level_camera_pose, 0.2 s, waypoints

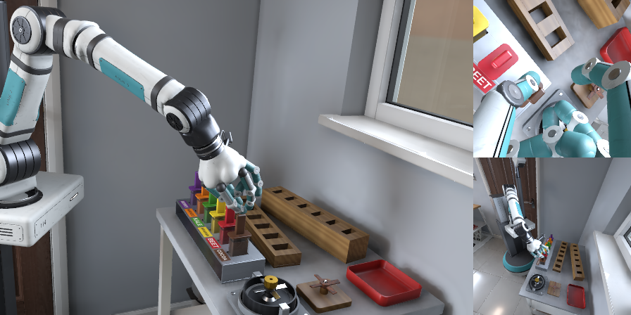R 44 384 892, 50 84 22, 40 1 -92, 20, tips 0 -35 155, 43 -14 147, 7 7 148, -6 6 147, 20 7 93. Base. Camera 559, 2 30 95, 100 -8 0
R511596473550584522540501408020t500500500i500500500m500500500r500500500l500500500 B500500500

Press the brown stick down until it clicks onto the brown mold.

R513593467551583522540500408004t500524493m497500498r502499500l500500501
